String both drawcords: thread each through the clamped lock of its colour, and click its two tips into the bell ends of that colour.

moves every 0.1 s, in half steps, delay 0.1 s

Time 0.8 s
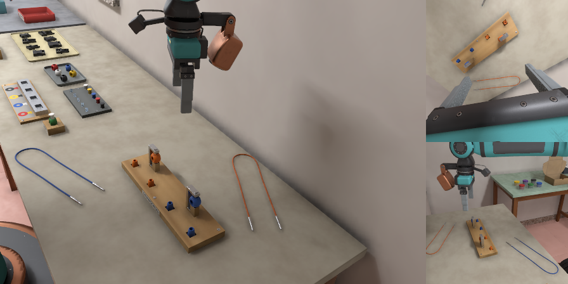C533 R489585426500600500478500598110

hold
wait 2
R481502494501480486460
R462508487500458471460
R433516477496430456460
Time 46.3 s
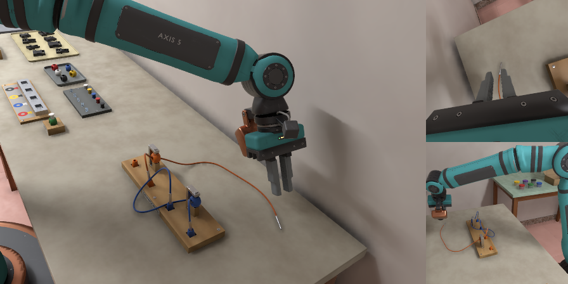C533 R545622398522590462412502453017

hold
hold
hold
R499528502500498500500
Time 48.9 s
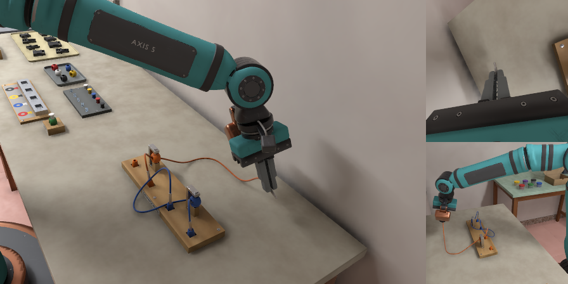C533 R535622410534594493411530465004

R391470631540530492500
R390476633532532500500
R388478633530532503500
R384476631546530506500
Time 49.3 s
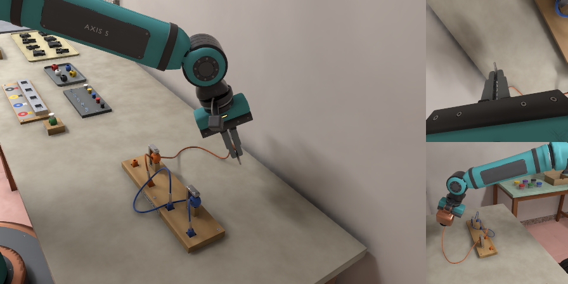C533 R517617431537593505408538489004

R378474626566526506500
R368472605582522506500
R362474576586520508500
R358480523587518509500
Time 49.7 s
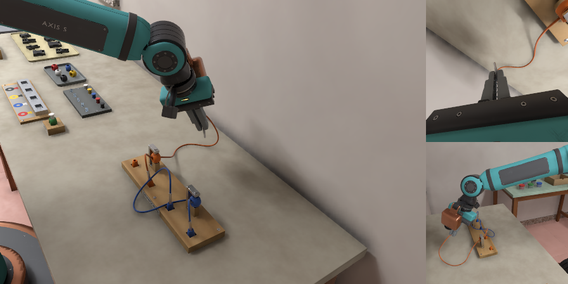C533 R496613450537586536407533517004

R360488477583516509500
R372496443577514510500
R388504428569512508500
R407516429558508509500
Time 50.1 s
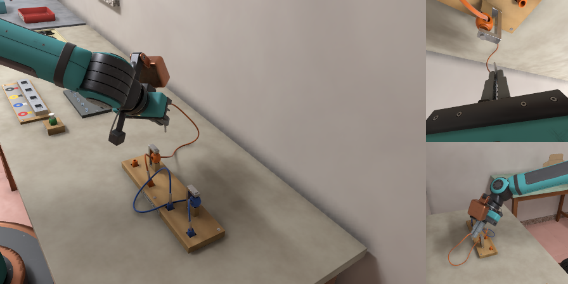C533 R474612444537564568408515536004

R426528437548506507500
R446538454535504507500
R462546469525504507500
R477550482
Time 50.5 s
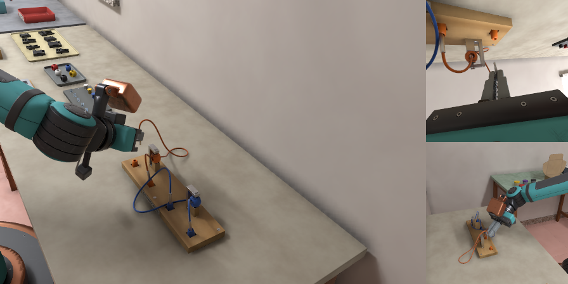C533 R464618435538547580409503542004

R487548491506500504500
R493536494
R495520498
hold
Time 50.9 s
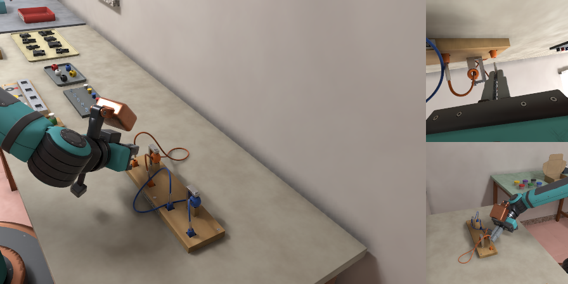C533 R462625433537545581409500542004

hold
hold
R500504500
R500510500502500499500
R500516500
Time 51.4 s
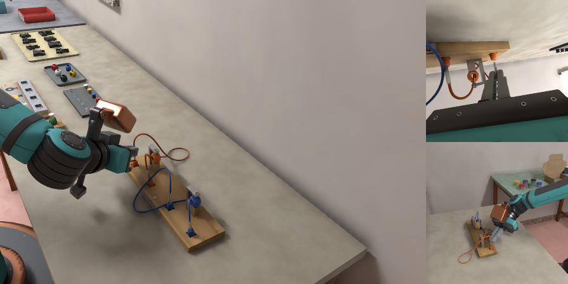C533 R462625434537545581409500542004

R500518500
R497520499
R498520501
R498518501
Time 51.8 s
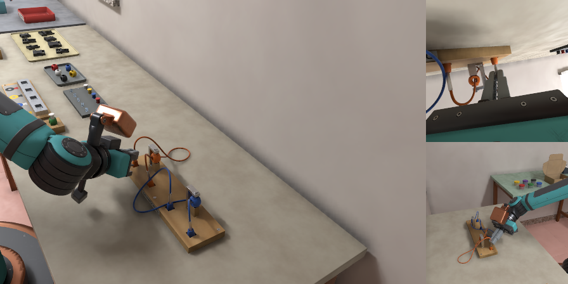C533 R462628433538544582409500542004

hold
hold
R499504498
R499500498496500502516
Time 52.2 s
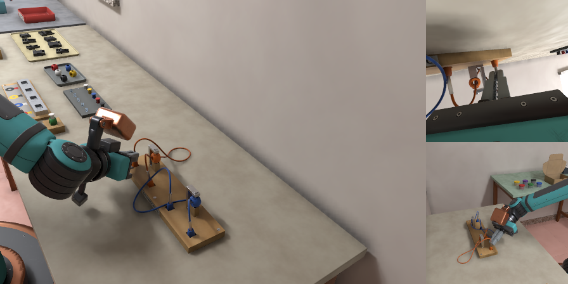C533 R462629433538543582409500542004

hold
hold
R497496499
R496494495498500501500
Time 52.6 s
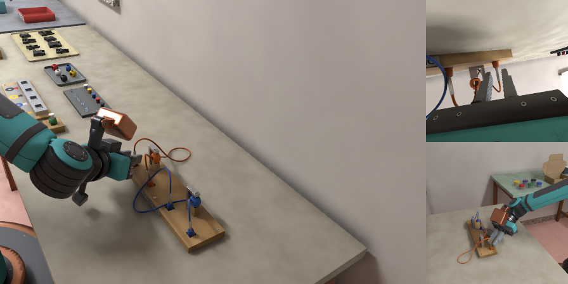C533 R462629433537544581409500542020

R487480477496500502500
R478466457490502502540
R475448445466506507540
R476438443437508512540
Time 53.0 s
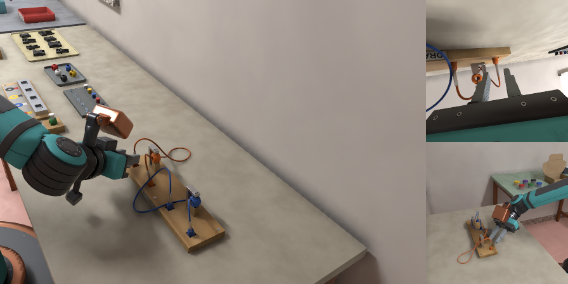C533 R460625428537550578410501543050

R481428451418512514520
R486424458411514514500
R492422466415514513500
R496422470419514512500
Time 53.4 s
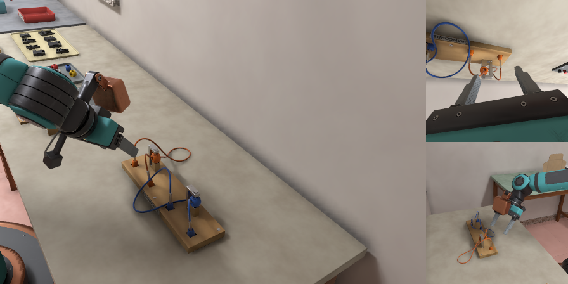C533 R457613421535583543412514545070

R499428476428512509500
R500440482441510507500
R501458488460508505500
hold
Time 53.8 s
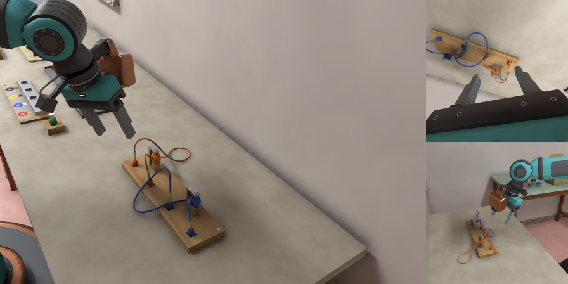C533 R457603418532594508413526543070

R499490498491502500500
hold
hold
hold
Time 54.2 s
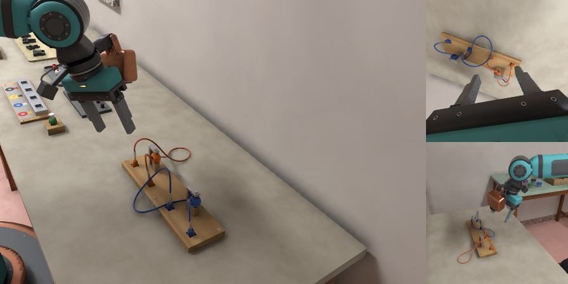C533 R457602417532595504414527542070

hold
hold
hold
hold
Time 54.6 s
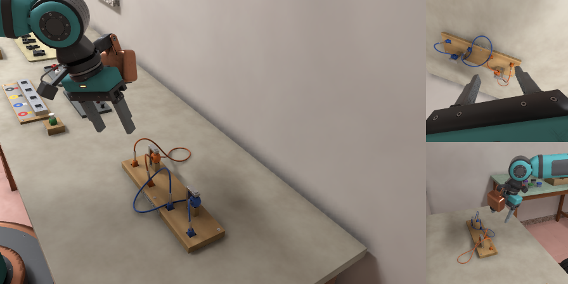C533 R457602417532595504414527542070

hold
hold
hold
hold
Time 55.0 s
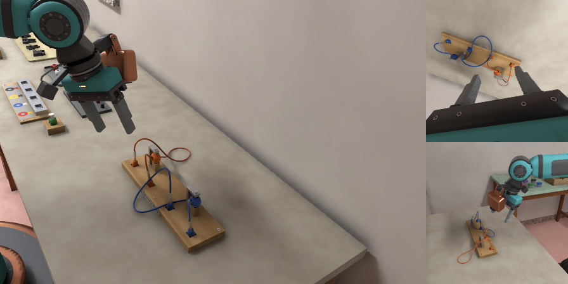C533 R457602417532595504414527542070

done
